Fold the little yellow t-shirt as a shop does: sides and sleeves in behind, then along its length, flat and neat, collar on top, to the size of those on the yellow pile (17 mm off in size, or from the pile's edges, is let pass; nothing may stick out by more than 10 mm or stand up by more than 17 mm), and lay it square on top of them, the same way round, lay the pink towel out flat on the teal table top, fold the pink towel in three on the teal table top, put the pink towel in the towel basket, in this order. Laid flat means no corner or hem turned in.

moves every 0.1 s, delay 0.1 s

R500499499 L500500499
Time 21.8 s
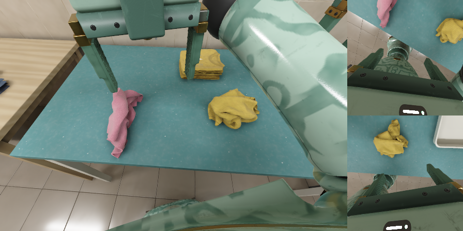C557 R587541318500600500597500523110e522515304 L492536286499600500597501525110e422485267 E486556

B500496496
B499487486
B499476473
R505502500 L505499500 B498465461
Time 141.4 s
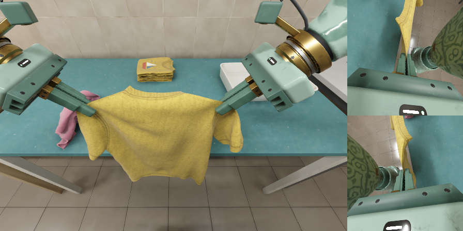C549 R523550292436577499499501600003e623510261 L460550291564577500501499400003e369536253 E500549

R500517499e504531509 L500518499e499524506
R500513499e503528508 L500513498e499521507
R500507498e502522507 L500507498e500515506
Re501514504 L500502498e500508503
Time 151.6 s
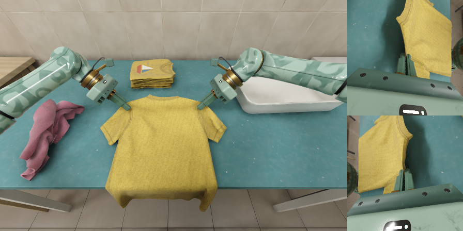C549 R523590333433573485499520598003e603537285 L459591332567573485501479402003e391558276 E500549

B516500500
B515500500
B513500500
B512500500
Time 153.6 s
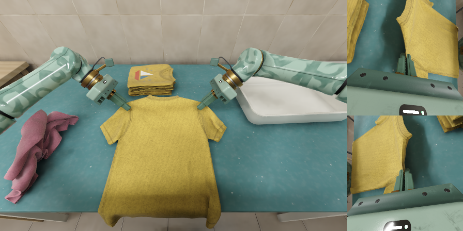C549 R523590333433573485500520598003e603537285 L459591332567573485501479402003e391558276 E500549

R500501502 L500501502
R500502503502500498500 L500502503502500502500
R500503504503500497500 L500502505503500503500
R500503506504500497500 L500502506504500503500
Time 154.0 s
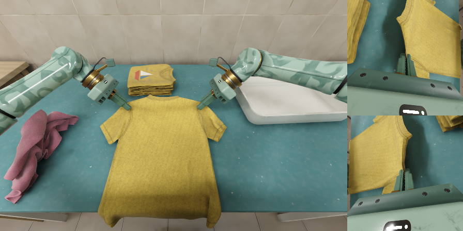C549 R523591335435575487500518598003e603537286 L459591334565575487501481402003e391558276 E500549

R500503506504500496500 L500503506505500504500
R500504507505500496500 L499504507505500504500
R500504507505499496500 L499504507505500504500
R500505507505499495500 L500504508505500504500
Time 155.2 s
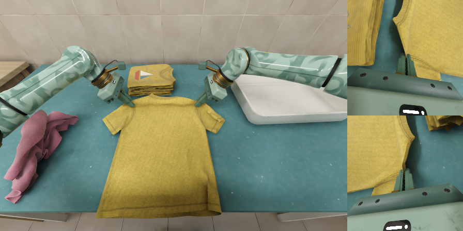C549 R523597344450586502500497600003e597534289 L459597344550586503502502400003e395558279 E500549

R500502504503500497500 L500502505503500503500
R500501503503500498500 L500502503503500502500
R500501502502500499500 L500501502502500501500
hold
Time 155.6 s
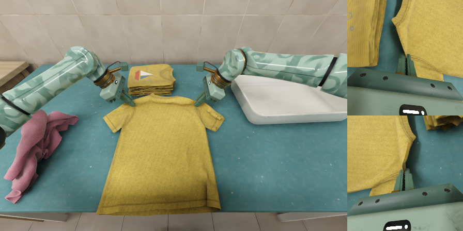C549 R523598346453588506499493600003e595534290 L459599346547588506501507400003e396558280 E500549

hold
R501499499
hold
hold
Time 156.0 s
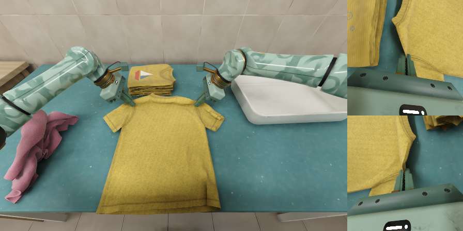C549 R523599346453588506499493600003e595534290 L459599346547588507501507400003e396558280 E500549

hold
R499499500
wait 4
R500499501 L500499501
R500499503500500500516 L500499502500500500516
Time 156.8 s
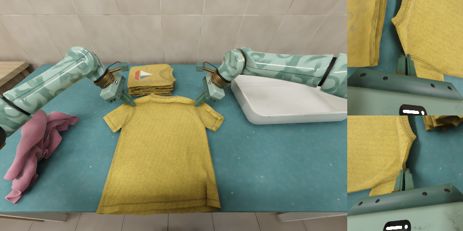C549 R523599346453588506499493600003e595534290 L459599346547588506501507400003e396558280 E500549

R500499504 L500499504
R500499504500500500523 L500499505501500501514
R500499505 L500499505
R500499505500499500510 L500499505500500500510
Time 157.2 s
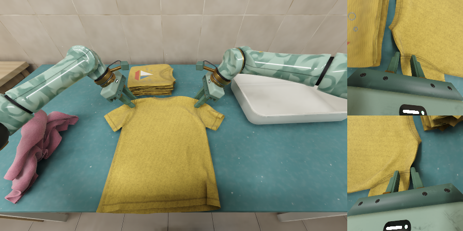C549 R523598348453588506499493600030e594534290 L459598348547588507501507400031e398558281 E500549

R500499505 L500499505
R500499504500500500504 L501499505500500500504
R500498503 L501498503
L500498501
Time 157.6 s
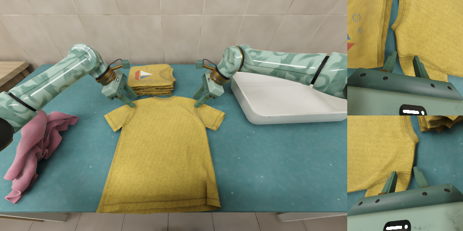C549 R523598351453588505499493600044e592534291 L459598350547588506501507400045e400557282 E500549

R501496500 L498496500
R503493500 L497493500
R505488500 L495488499
R507485499 L493485499
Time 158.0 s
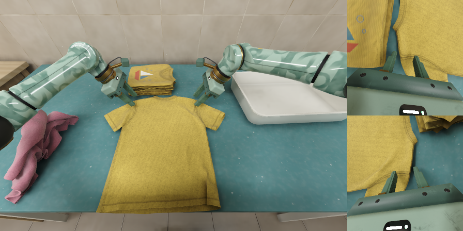C549 R524597351453588505499493600044e592534291 L458597351547588507501507400045e400557283 E500549

R508482498 L492483499
R509481498 L491481498
R510480499 L491480498
R510480498 L490480498
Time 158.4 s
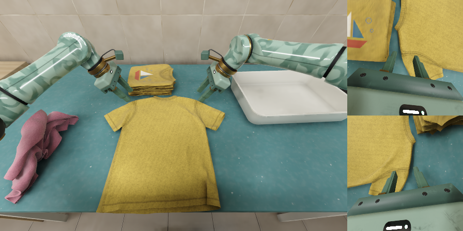C549 R527590351453588506499493600044e595530290 L455590350547588507501507400045e398553282 E500549

R511480495500500499500 L489481495500501501500
R513481492499500498500 L487481491500501502500
R515479488499500496500 L485479487499500503500
R516478484498500495500 L485478484498500504500
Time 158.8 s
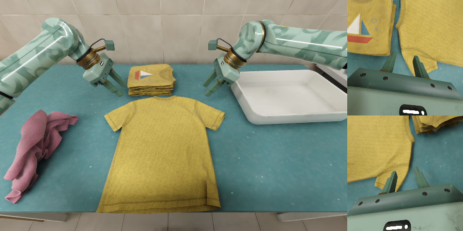C549 R532582349454589505499493600044e598525287 L450582348545589507500507400045e394549281 E500549

R515479482498500495500 L485479482498500504500
R515481483498500496500 L486481482498500504500
R512485486499500496500 L489485485498500504500
R509489489499500497500 L492489489499500503500
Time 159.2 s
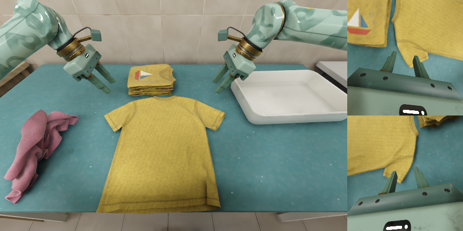C549 R539573343460592504499496600044e604518283 L444573342540591505501505400045e389543277 E500549

R505494493 L495494494499500502500
R501497497
hold
hold
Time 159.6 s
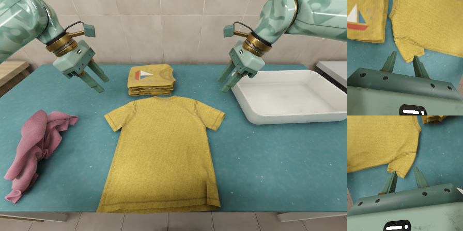C549 R541570340462593503499496600044e606516281 L441570339537593504501504400045e387540276 E500549

hold
L500499499 B493506501
B483514501
B474522500
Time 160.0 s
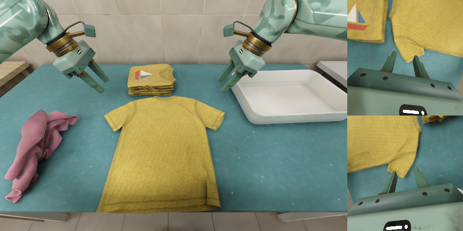C549 R541570340462593503499497600044e605516280 L441570339537593503500503400045e386540275 E500549

B472527498
B475522501
B486512502
hold
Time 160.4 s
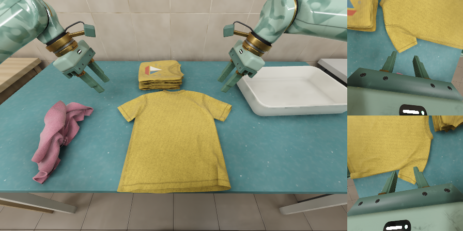C549 R541570340463593503499496600044e606516281 L441570339537593504501504400045e388541277 E500549

hold
hold
hold
R494500494501497499500 L500500500499496501500 B500500500
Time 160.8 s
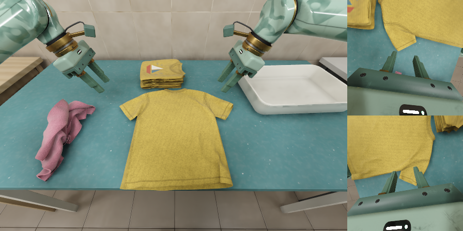C549 R541570340462593503499497600044e605516281 L441570339537593503501503400045e387540276 E500549

R488501489501494498500 L501503502498493501500
R482501485501491498500 L501503502498490502500
R480501482502490498497 L501503502498489502500
R479502480502489497500 L502504503498487502500
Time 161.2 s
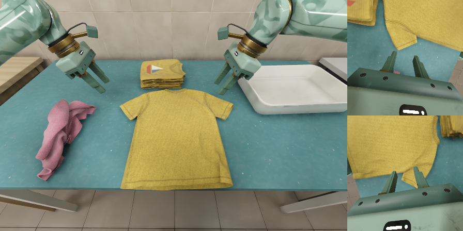C549 R536570336464593501491496599044e604515281 L441571339535594505510501400045e387540276 E500549

R477502479502488497500 L502505503497486503497
R473503477502487497500 L501505504497485503500
R473504476503486497500 L501506504497484503500
R471504475503485497500 L501506504496483503500
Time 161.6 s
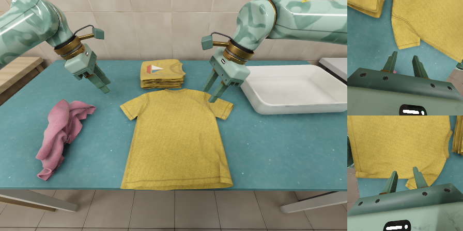C549 R526572327468595498473493596041e600514283 L442573341530595507530498405042e388539277 E500549

R471504474502485496497 L502506504496483504500
R469505473502484496500 L502507504496482504500
R469505473503484496500 L502508504497482503500
R469506473503484496500 L502508504497482503500
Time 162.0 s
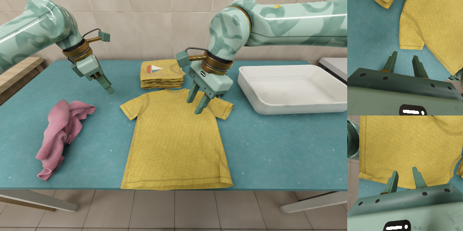C549 R514574316475597495451492587038e592512287 L443577343522597509554495416042e391538279 E500549

R468506472503483496500 L502508504496481504500
R468506472503483497500 L502508504496481504500
R469506472503484497497 L501508504496482504497
R470507472503484496500 L502508504496483503500
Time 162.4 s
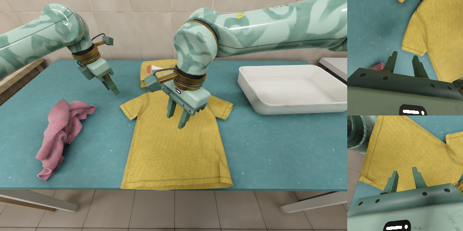C549 R500577304482598495431491572038e579509291 L444581345514599508575495435042e394536282 E500549

R470507473503483496500 L502508504496483503500
R471507474503484496500 L502508503497484503500
R473508475502485497500 L501508503497484504500
R474508476502485497500e465497498 L501508503497485503500
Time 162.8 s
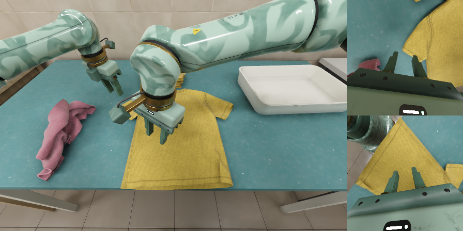C549 R487580293489599495415493552035e563508292 L444584347508600506590495456039e398535285 E500549

R476508478502486497497 L501508502497487503500
R477508479503487497500 L501508501498488502500
R480508481503488497500 L501508501498489502500
R482508483502488498500 L501508501498491502500
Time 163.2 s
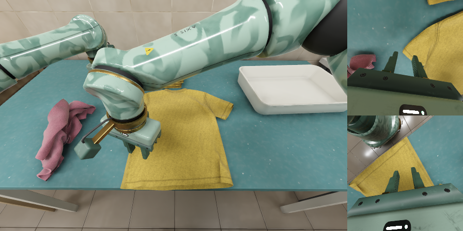C549 R477583283495600497406496533032e548507291 L445588348502600502597498476039e402535287 E500549

R485508486501490498500 L501507501499493502500
R488508487501491498500 L501508500500494501500
R490508490502492499500 L500508499500494500500
R493510492501493500500 L500508499500495500500
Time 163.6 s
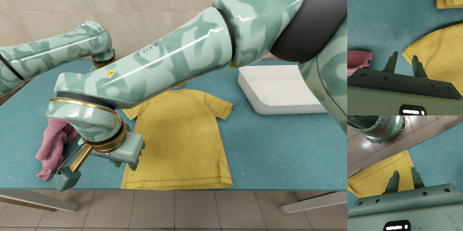C549 R470587277500600499402500517032e537508289 L445592349500600500599500488039e404536288 E500549

R495512493500493500500 L500508500500495500500
R495513494500494500500 L501509500500496500500
R495514494500494500500 L500509499500496500500
R496514495500495500500 L500508499500496500500
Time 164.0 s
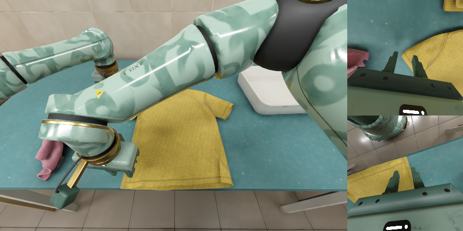C549 R467592274500600500400500507032e533511288 L445596349500600500600500495039e404537288 E500549

R497514496500496500500 L500506500500497499500
R498511497501497500500 L500504500500498499500
R499507498501498500500 L500503499
R500503498
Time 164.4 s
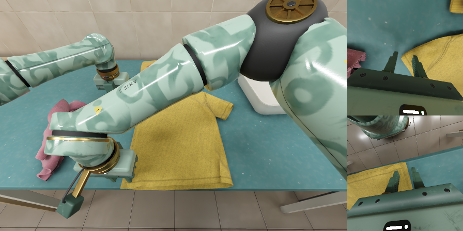C549 R466598273500600500400500501032e530515288 L445599349500600500600500500039e404539288 E500549

R500501499
hold
hold
L500500500
R501502500 L501502500
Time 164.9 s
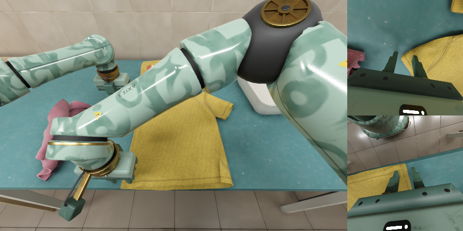C549 R466599272500600501400500500032e529515288 L445599349500600500600500500039e404539288 E500549

R502505500 L501505500
R502506500 L501506499
R502506501 L501506499
R502506501 L501506499
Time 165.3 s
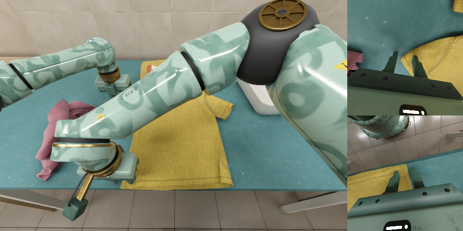C549 R466601272500600500400500500032e529516288 L445601349500600500600500500039e404540288 E500549

R502506500 L501506500
R502505500 L501505500
R502504500
R501503500 L500504500500500501500
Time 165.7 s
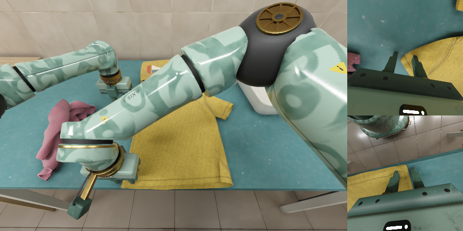C549 R467603273500600501400500500032e530517289 L445603349501600500600499500038e405542289 E500549

R501502500 L500503500
hold
hold
L500502499
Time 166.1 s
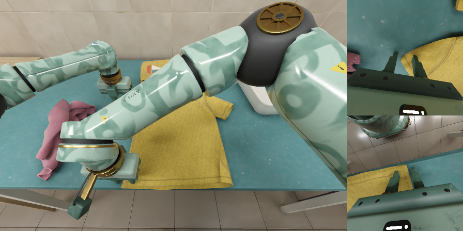C549 R467602273501600501400501500032e530517289 L446603349500600500600500500038e405541289 E500549

hold
R501501500 L500502500
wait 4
R500502500500499501495 L501502500500499500493
R501501500 L502502500
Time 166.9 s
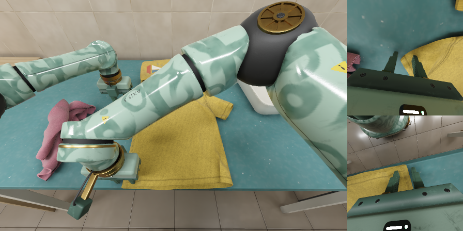C549 R467602273500600501400500500032e530517289 L446603349500600500600500500038e405541289 E500549

R503501500500500500490 L502502499500500501493
R503502500 L503502499
R503501500500500500495 L503502499500500500493
R504501500 L503502500
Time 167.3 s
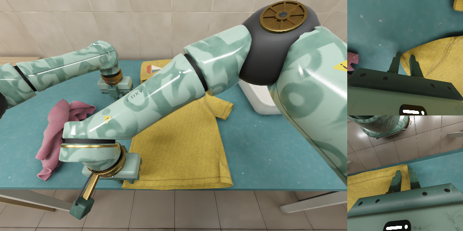C549 R468602273500600501400500500021e531517289 L447603349500600501600500501025e405541289 E500549

R503502500500500500494 L503502500500500500494
R503502499 L504502499
R503501499500500500497 L503502499499500501496
R503501500 L504502499
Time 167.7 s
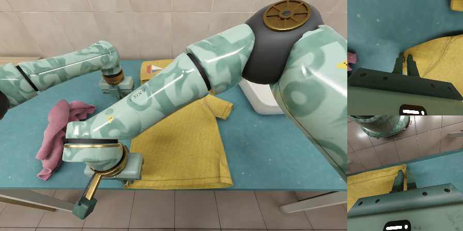C549 R469602273500600501400500500010e532516289 L448603349501600501600499501012e406541289 E500549

R503502500500500500495 L504502500500500500495
R503502500 L503502499
R503501500 L502502499
hold
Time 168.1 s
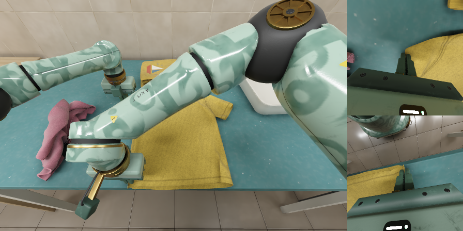C549 R470602273500600501400500500002e533516290 L449603349500600501600500501003e407541290 E500549

hold
R501502500
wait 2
R501500500 L502497500
R501498500 L503492499
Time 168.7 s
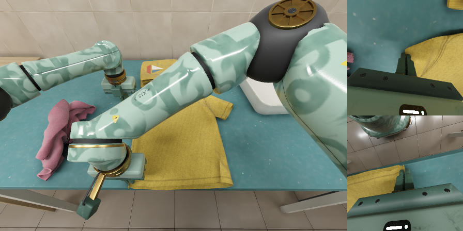C549 R470602273500600501400500500002e533516290 L450603349500600500600500501003e407541290 E500549

R502496500 L504487499500501501500
R502494499500500501500 L505484499
R502493499 L507483499
R503493499499500501500 L508483500500500501500
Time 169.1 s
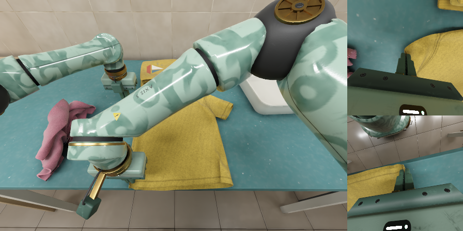C549 R471600273499600501400499500002e534515290 L452598349499600501600501500003e408539290 E500549

R503494499 L509484500
R504495499500500501500 L510486499501500501500
R504495500500500502500 L512486499
R505495499 L514487499501500502500
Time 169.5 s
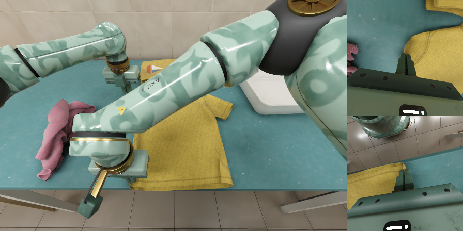C549 R472598273498600500400498499002e537514290 L456591349498600501600502500003e411535291 E500549

R505495499500500502500 L516488500501500502500
R505495499500500502500 L517488499502501502500
R506495500500500502500 L518490499502501502500
R507496500500500502500 L519491499
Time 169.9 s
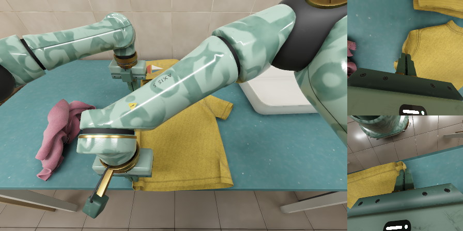C549 R474596273495600500400495500002e540512291 L462586349495600504600505499003e415531293 E500549

R507497500500500502500 L520492500501500502500
R507497499500500502500 L520493500502500502500
R507496499500500503500 L521493499502500502500
R507497499500500503500 L521494499502500502500
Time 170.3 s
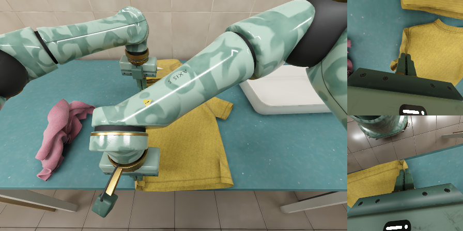C549 R478595273491600500400491499002e545512292 L471583349493600506600507500003e422528295 E500549

R507498500500500503500 L522496499502501502500
R507499500500500503500 L522498500502500502500
R507499499500500502500 L522499500502500502500
R508499499500500502500 L522500499502500502500
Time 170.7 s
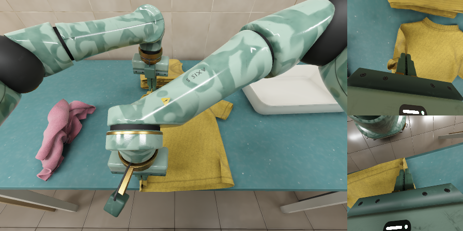C549 R481594273487599500401487499002e550511293 L481582349489599508599511500003e431527296 E500549

R508500499500500503500 L522501499503500502500
R507500500500500503500 L523502500503501502500
R507500499500500503500 L522503499502501502500
R507500500 L520503499502500502500
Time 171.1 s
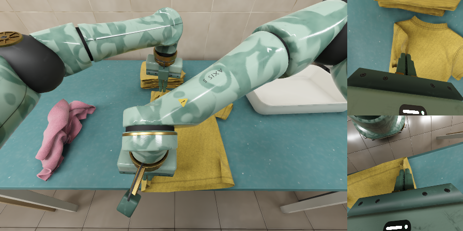C549 R484594273483599500401483499002e555512294 L490582349486598512599514499003e440527296 E500549

R506501499500500502500 L519504499502500502500
R506501499500500503500 L519505499501500502500
R506501499 L519507500501500502500
R506502500500500502500 L518508500502501502500
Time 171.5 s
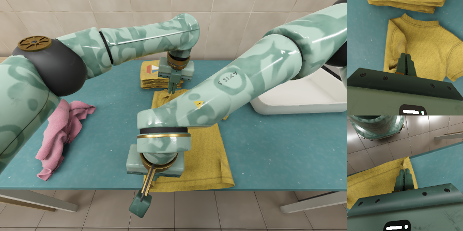C549 R487594272479598500402479500002e560512294 L498584349483598513599517500003e450528296 E500549

R505503499500500502500 L516509499
R505503500500500502500 L515510499502500501500
R505504500500500502500 L513512500
R504504499 L510513500501500501500
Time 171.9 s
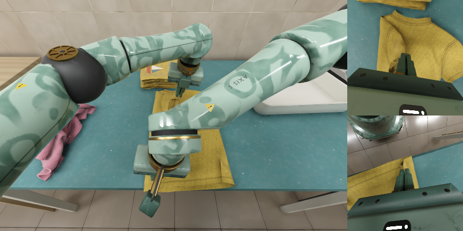C549 R489596273477597499403477500002e564514294 L505589349481597516598519500003e458531295 E500549

R502504500 L509514499501500501500
R502505500500500501500 L508515499
R502506499 L507516500501500501500
R502506499 L506516500
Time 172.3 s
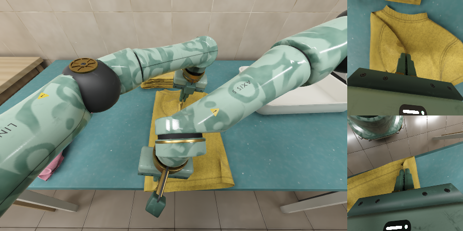C549 R490598273475597499403475500002e566515295 L509595349480597516598520500003e464535293 E500549

R502504499501500501500 L504512499
R501503500 L503509499
L502505499
hold
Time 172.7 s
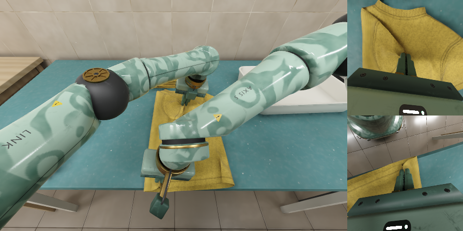C549 R491600273474597500403474500002e566517295 L511601349480596517598521500003e468539292 E500549

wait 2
L500499500
hold
R501498499 L501498499
R502497499 L502496499
R503496499 L503494499
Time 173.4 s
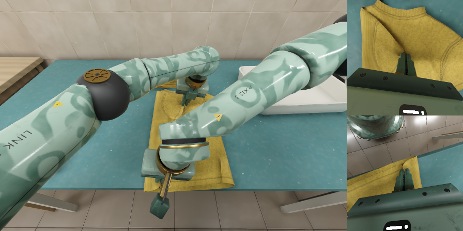C549 R491600272474597500403474499002e567517295 L511600349480596517598521500003e468539292 E500549

R504496499 L503494499
R505497500 L504496499
R504498500 L504498500
R504500499 L504500500
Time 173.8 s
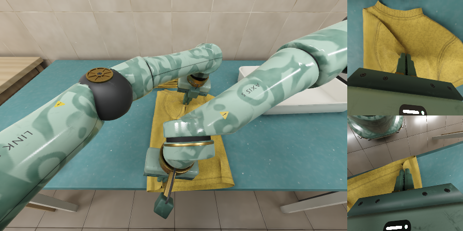C549 R493598273474597500403474500002e569516295 L512598349480596517598521500003e470538291 E500549

R504501499 L504501499
R504502499 L504502499
R503502500 L503501500
R502501500 L502500499
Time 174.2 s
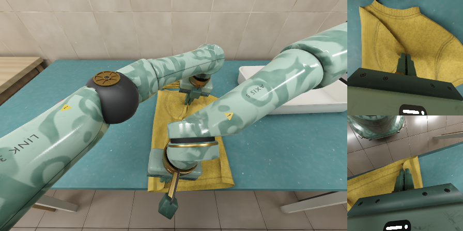C549 R494599272474597500403474500002e570516295 L514599349480596517598521500003e473539290 E500549

hold
hold
hold
L500500500
R501499499500500500512 L501499500500500500513
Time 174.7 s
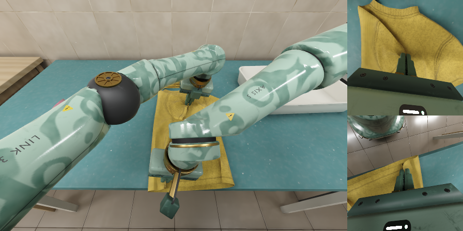C549 R495599272474597500403474500002e571516295 L514599349480596517598521500003e473539290 E500549

hold
R502499500500500500514e502496499 L501498499500500501521
R503498500 L501498499
R504498499500500500507 L502498498501500500508
